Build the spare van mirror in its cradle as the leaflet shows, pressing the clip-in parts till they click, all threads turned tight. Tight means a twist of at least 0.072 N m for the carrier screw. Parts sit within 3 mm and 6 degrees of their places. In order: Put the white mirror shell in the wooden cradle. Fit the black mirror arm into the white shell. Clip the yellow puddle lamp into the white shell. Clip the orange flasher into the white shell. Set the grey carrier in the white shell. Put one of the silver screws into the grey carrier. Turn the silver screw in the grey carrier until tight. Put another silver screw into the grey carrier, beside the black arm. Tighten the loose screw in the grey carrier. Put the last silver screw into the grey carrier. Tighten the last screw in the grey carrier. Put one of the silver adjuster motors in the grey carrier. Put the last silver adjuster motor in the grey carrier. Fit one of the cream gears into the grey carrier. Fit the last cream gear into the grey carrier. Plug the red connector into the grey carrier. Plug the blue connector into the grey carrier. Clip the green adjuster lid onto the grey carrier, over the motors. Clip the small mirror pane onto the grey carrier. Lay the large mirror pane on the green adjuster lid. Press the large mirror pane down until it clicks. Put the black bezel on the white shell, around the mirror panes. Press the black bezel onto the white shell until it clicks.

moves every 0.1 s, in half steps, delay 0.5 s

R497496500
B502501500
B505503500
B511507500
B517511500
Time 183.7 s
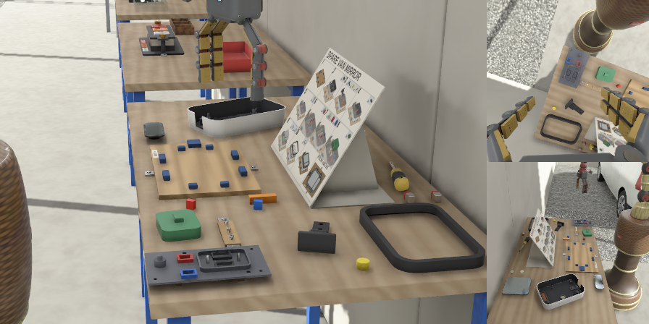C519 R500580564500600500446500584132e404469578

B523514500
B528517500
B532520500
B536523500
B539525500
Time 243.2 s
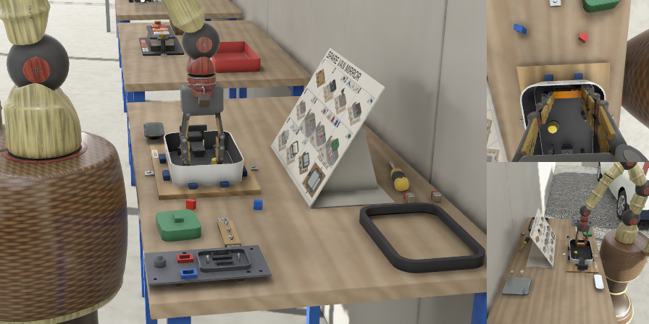C519 R480651674500600498402500483058e426493664

hold
R498506499
R498510499
R498514499
R498516499
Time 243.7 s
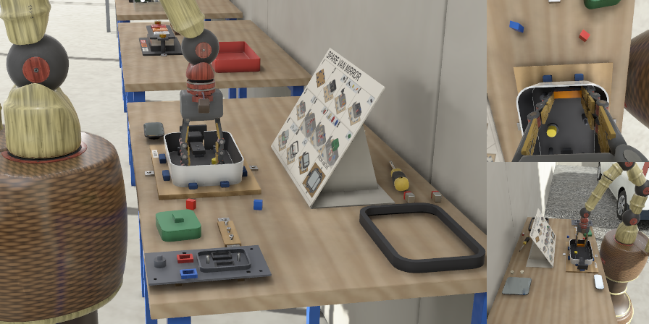C519 R480653673501600498402500483058e427494664

R498518499
R498514499
R498508499
R498502499
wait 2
R497502497500500500510
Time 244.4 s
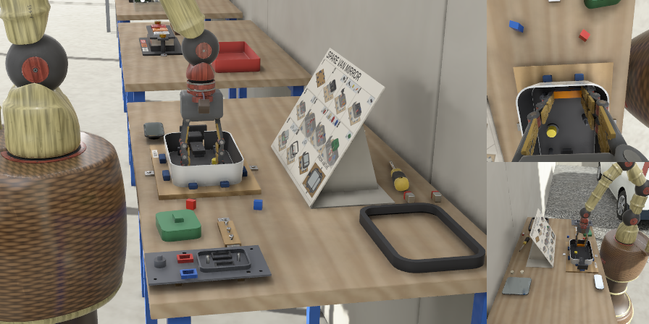C519 R480653674501600498402500483058e427494665

R497502497500500500509
hold
hold
R498498499
hold
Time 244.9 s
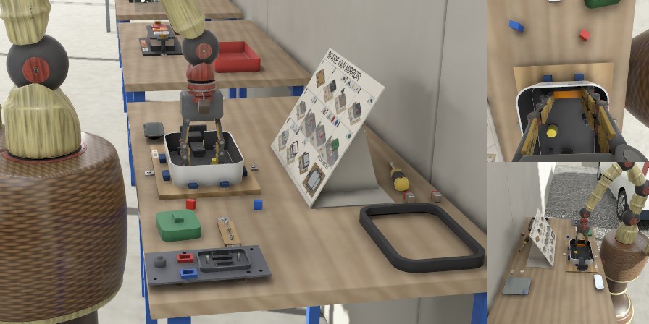C519 R480653674501600498402501483058e427494664

hold
hold
R498484499
R498466499
R500438497
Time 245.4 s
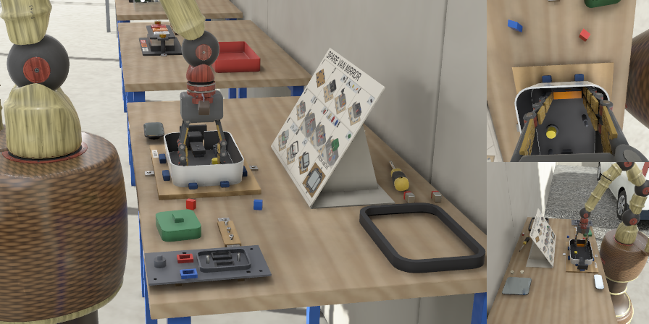C519 R480653673501600498402500483067e427494664

R499418492500502500523
R502410470500512500500
R505420441500524500500
R509450413502538501500
R513482395500546503500
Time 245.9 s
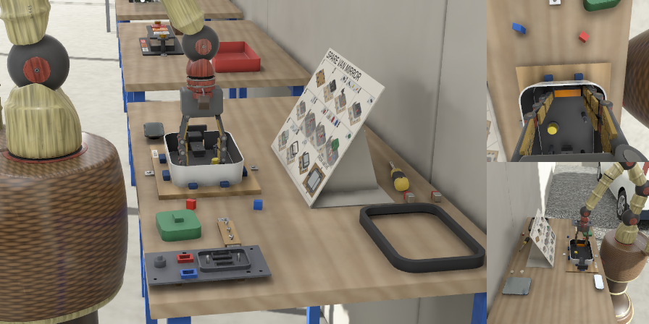C519 R480647673501600498402501483067e422491663

R513506387500548503500
R514512385499548502500
R510514384497548500500
R510512384497548500500
R511514386497550500500
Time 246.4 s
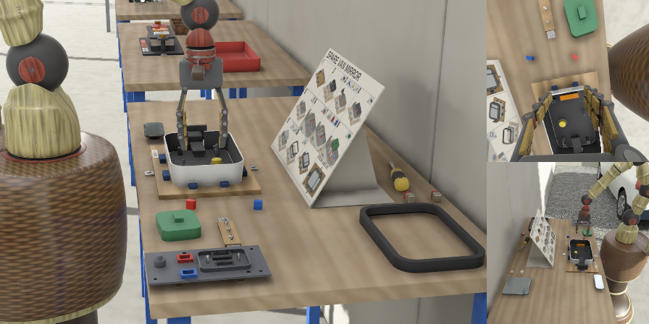C519 R482632655500600499401500510081e410486658

R511514386498550499500
R511514386498548499500
R511512386497548500500
R510512387497548500500
R510514387497548500500
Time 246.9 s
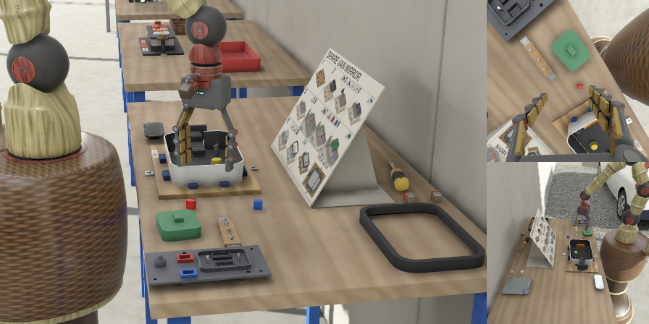C519 R485635629499600500411499546090e419489650

R510514387497548500500
R510514387497550500500
R510512390496548499500
R509512394497546497500
R507510412498538499500
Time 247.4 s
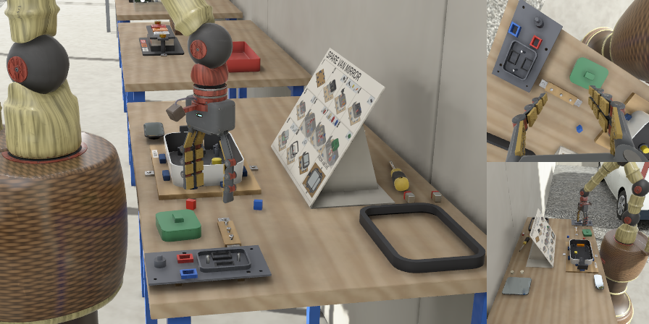C519 R488639600499600501438499578090e428493637

R505512433498530499500
R503514460497518500500
R499518480497508500500
R498514493
R497510497498502499500
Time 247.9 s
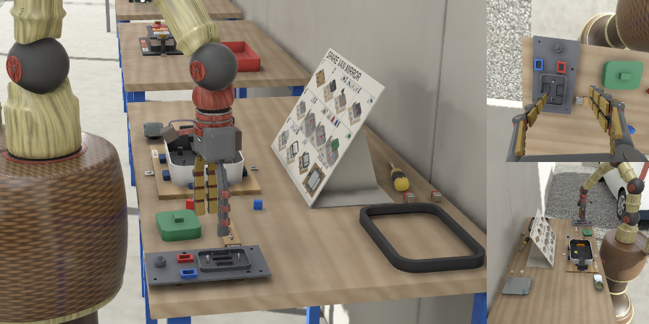C519 R491643574500600501473499596090e435500622

hold
hold
R497498500500500500500
hold
hold
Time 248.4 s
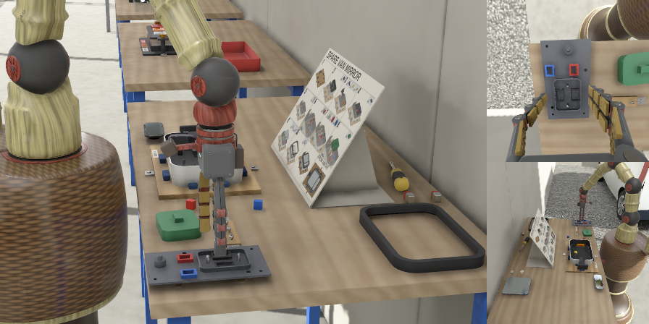C519 R492647568500600500481500598091e437503618

R497502500
R497512500
R497524500
R497532500
R497528500
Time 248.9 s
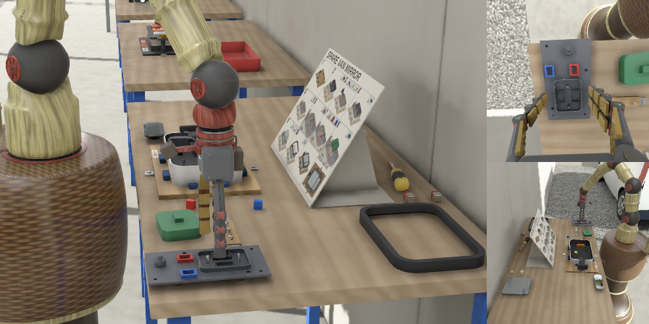C519 R492647568500600500482500598091e438503618

R497520500
hold
R496500502
hold
R499498502500500500471
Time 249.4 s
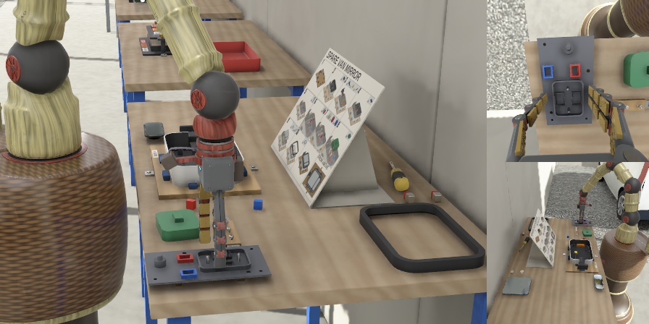C519 R492654568500600500482500598091e440506615

Re507496492
hold
hold
hold
R496496502
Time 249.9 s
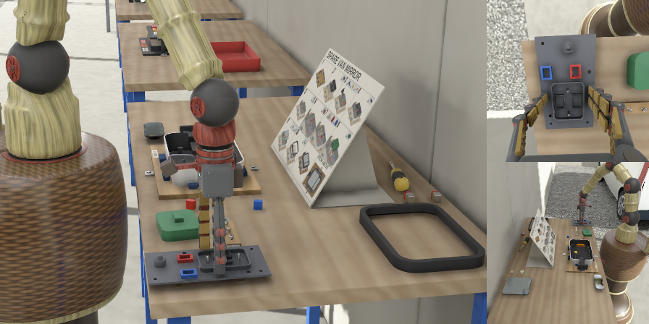C519 R492655568500600500482500598090e441507615

hold
hold
hold
hold
hold
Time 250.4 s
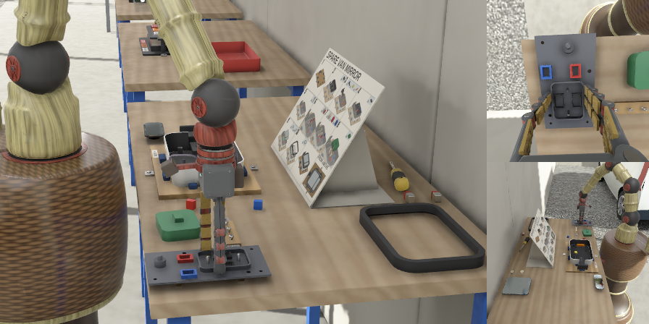C519 R492655568500600500482500598072e441507615

hold
hold
hold
R496496502
hold
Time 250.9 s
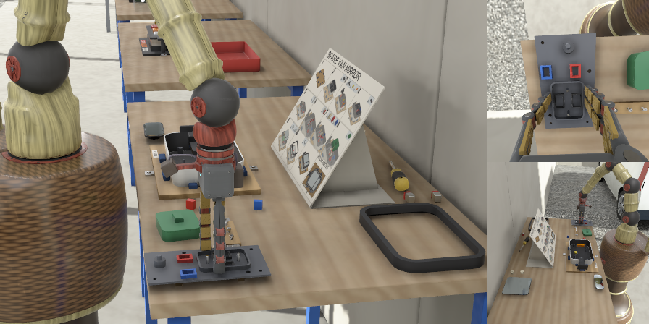C519 R492655568500600500482500598071e441507615

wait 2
R497482500
R497466503500498500500
R496442517500494500500
R493430539500488500500
R491442563500480500500
R489466583500472500500
R487486592502468501500
R487490595503468500500
R487494595503468500500
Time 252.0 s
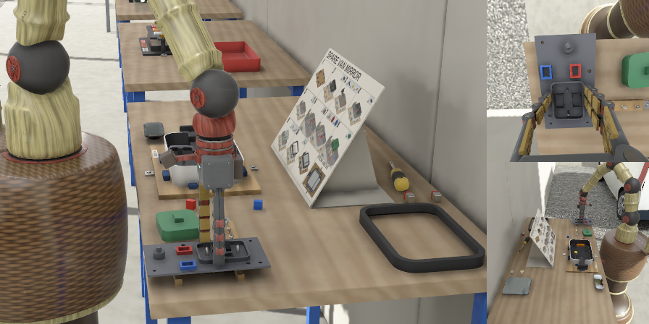C519 R491646572500600500478500597071e436501620

R487494595502468501500
R486494596502468501500
R486492596503468500500
R487492595501468498500
R487494595501468498500
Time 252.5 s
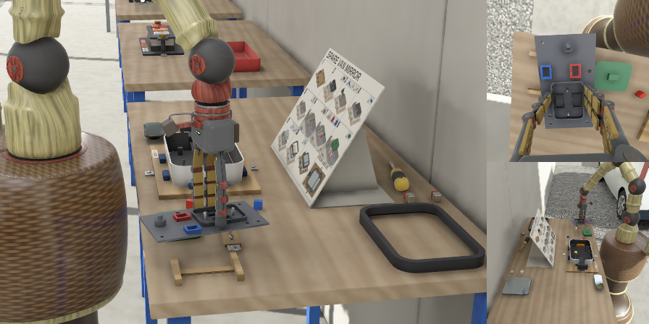C519 R489641592500600500455500590071e430494634

R486494596502468501500
R487494595502468501500
R489492593503468500500
R487492595503468500500
R487490595503468500500
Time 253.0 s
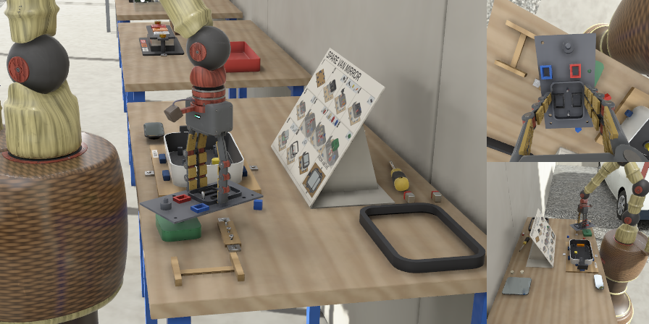C519 R486640618500600499430501571071e424491645

R486490596502468501500
R489490596503468500500
R489490596503468500500
R489488593503468500500
R489488593503468500500
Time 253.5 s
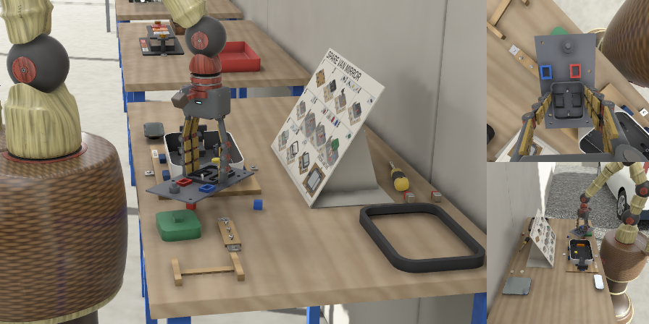C519 R483639643500600499413500549071e419489654

R489488596503468500500
R489490596503468500500
R489490596502468501500
R489490593502468501500
R489494593503468500500
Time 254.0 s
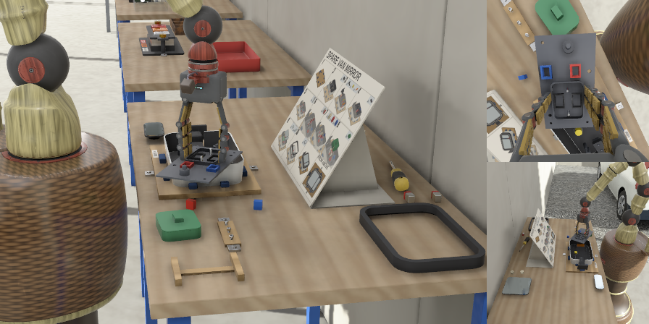C519 R481638664500600499403500525071e415488660

R490500589503470500500
R491518569503476500500
R495534546502484501500
R497536521
R500528506
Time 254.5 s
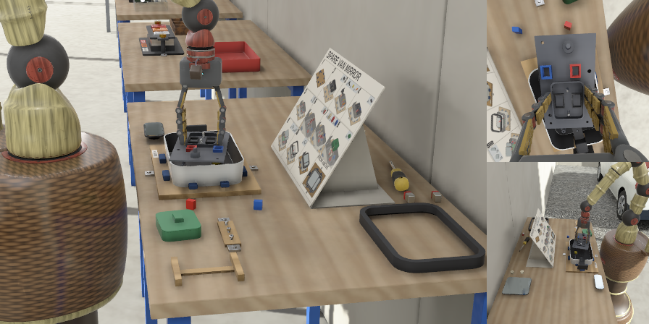C519 R478636689500600498400500498071e414488666

R501516498
R498508496
R498502499
hold
hold
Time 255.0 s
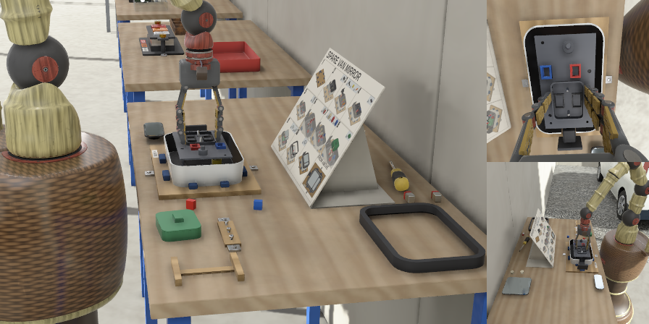C519 R477643702500600499402499482071e421491672

hold
hold
hold
R501496496
hold
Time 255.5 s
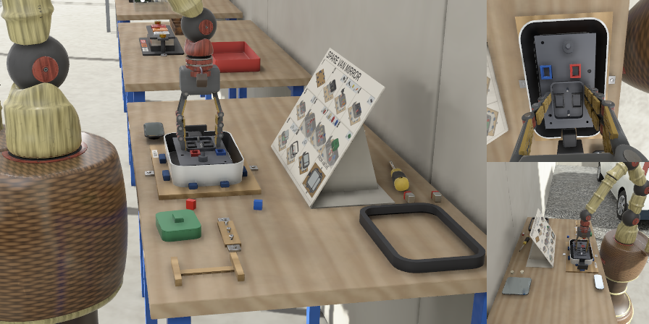C519 R477645702500600499402500483071e422491673

R501496496
hold
hold
hold
hold
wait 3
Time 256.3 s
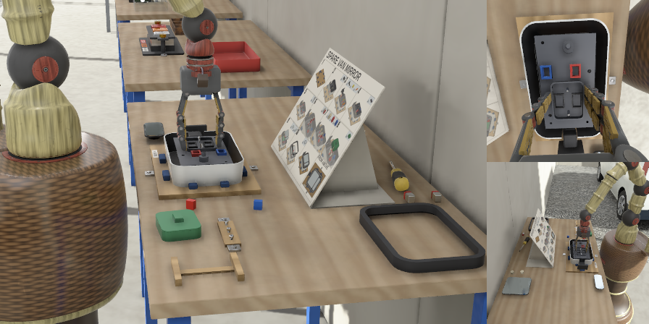C519 R477645702500600499402500483071e422491673

hold
R500504497501498498500
R500512497
R500516497
R501514498
R500512497
R498508499
R498502499
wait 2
R498502496501500498510
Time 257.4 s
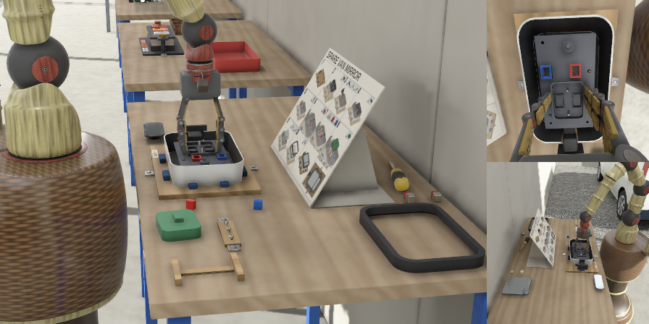C519 R477649702500600500402500482071e425493674

R498502496501500498508
hold
hold
hold
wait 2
R500498500500500500500
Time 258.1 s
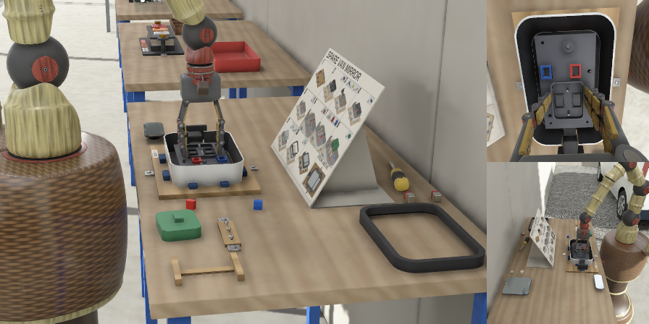C519 R477650702500600500402500482072e426493675

hold
hold
hold
R500484497
R498466496
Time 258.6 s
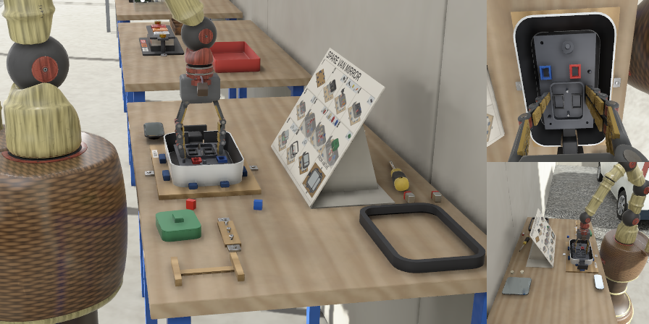C519 R477650702500600500402500482079e426494675

R501436490
R503418479500500500460
R510426448500502500460
R515454415499504502460
R520490394
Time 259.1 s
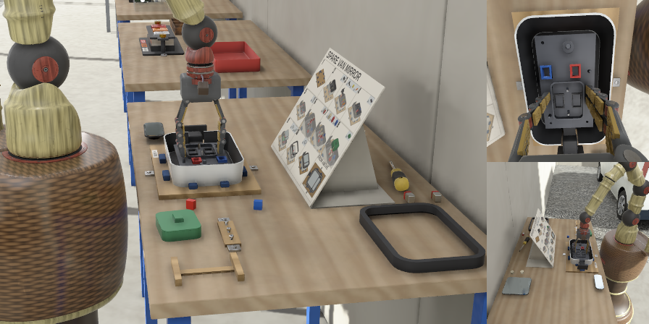C519 R478647702500600500402500482079e424492673

R524514386497504500500
R522526385497504500460
R522526385498504499460
R521524384498504499460
R520524385497504500465
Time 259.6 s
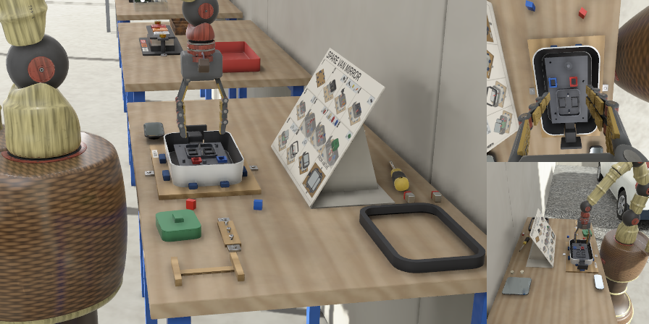C519 R481634684500600501401500484075e414487664

R521520384496504499500
R522518385
R521518384496504499500
R521518384497504500500
R520518385497504500500
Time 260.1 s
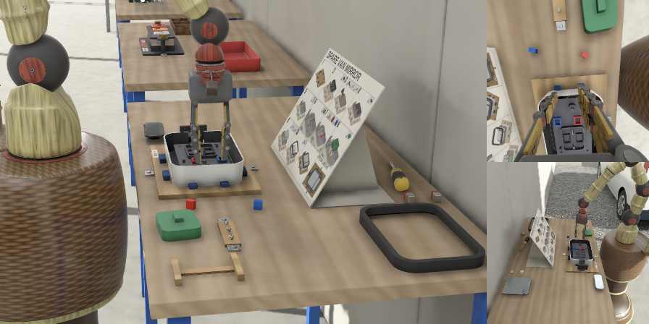C519 R486641658500600502401500487037e421489658

R520516391
R516516408497502500500
R510516430
R505518457
R503518479
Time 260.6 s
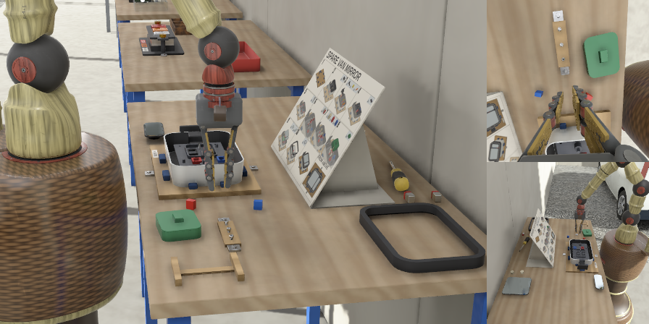C519 R492646629500600501401500490020e431493647

R498516493
R497510497498502499500
hold
hold
hold
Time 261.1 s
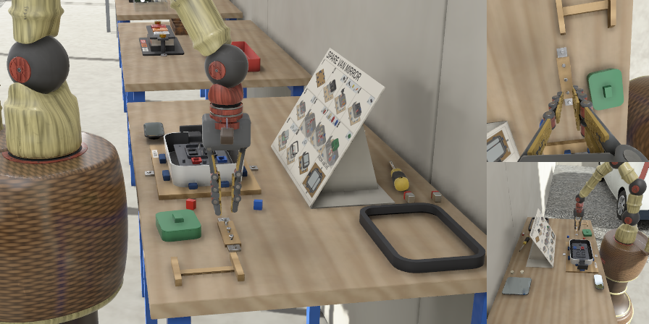C519 R495650614499600501400499491020e438498639

hold
R499498502
R497498503
R496498505
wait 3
R497504503500498500500
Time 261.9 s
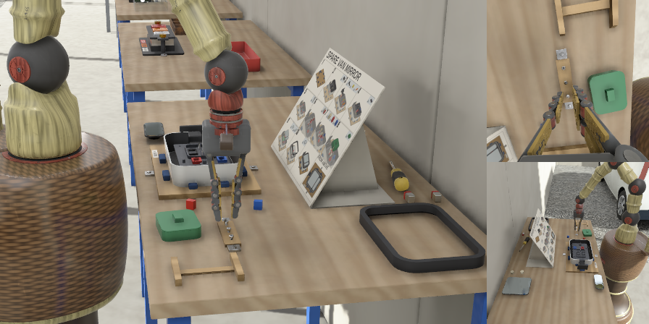C519 R495652613500600500400500492020e439499638

R496512505
R496520505498498499500
R497518503
R496510502
hold
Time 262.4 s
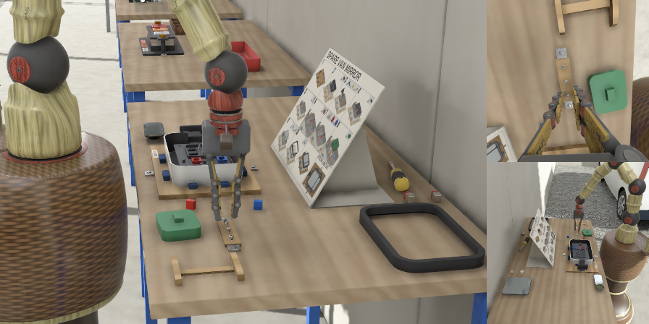C519 R495653614500600500400500491020e439499638

hold
R497496500500500500487
hold
hold
hold
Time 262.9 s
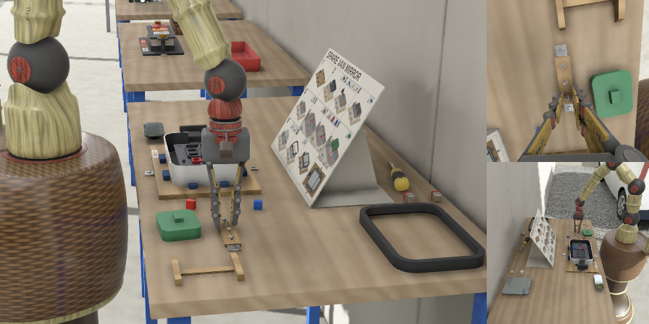C519 R495657614500600500400500490020e441501638

hold
hold
R497498500
hold
R497498500500500500497
hold
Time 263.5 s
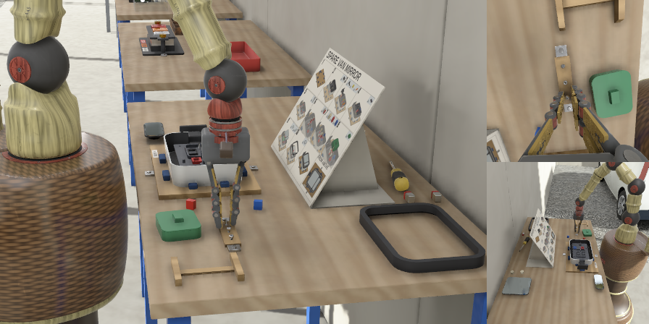C519 R495657614500600500400500490009e441501638

hold
hold
hold
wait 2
R497484500
R497468500
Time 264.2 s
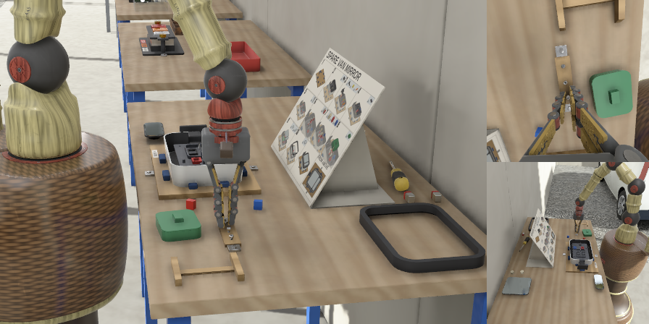C519 R495657614500600500400500490008e441501638

R498438506
R497418516
R497410540
R494424569
R496452594
R497478608
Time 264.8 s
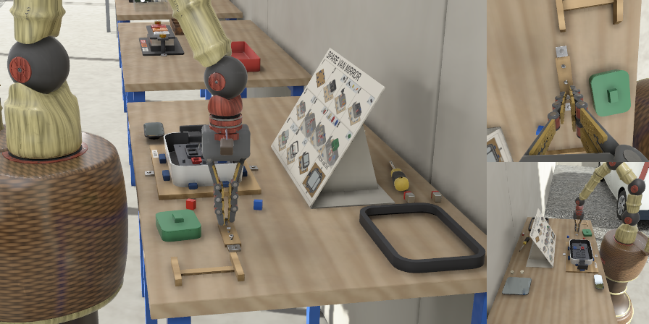C519 R495653614500600500400500490008e437498639

R494494614
R493496615
R492496614
R493496615
R493500613
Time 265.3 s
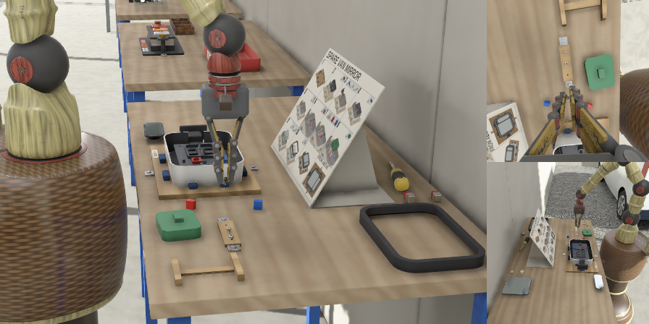C519 R494636630500600499400500491008e425490650

R494502608
R495510585
R496520560
R497526531
R497524513
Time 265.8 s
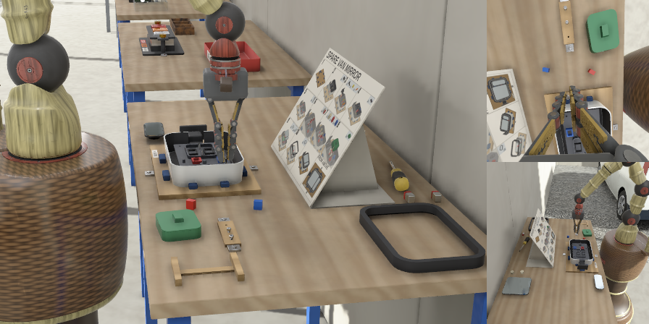C519 R493635661500600498400500490008e423489659

R499516502
R498508499503500500500
R498502499
hold
hold
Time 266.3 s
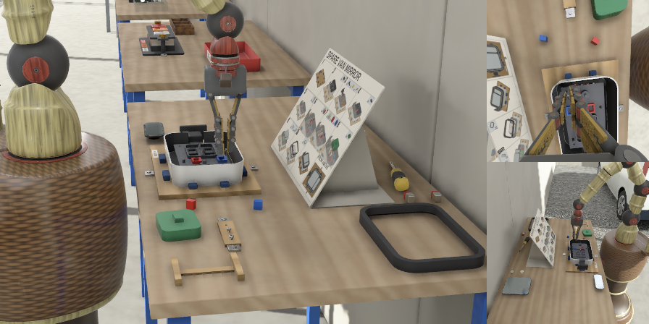C519 R493640675500600499400500491008e426491664

hold
hold
R498498499
R500498497
hold
hold
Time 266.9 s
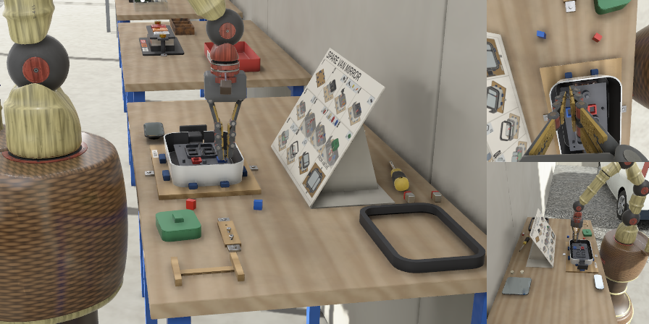C519 R493642675500600500400500491008e427492664

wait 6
R500504500
R503512500
R503518500
R501518498
R498516499
R497512500
R497506500
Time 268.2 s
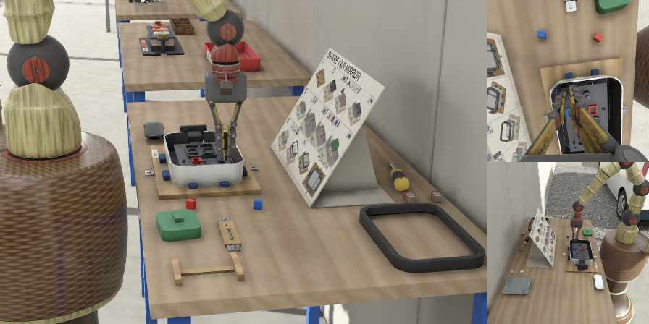C519 R493644675500600500400500491008e429492664

R497502500
R498500499
hold
hold
R497498497
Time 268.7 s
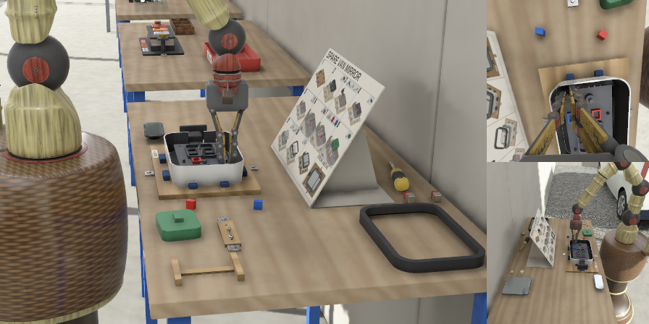C519 R494648675500600500400500491008e432494665

R498496496
R498498496
R498500499
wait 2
R499498502
R497496503
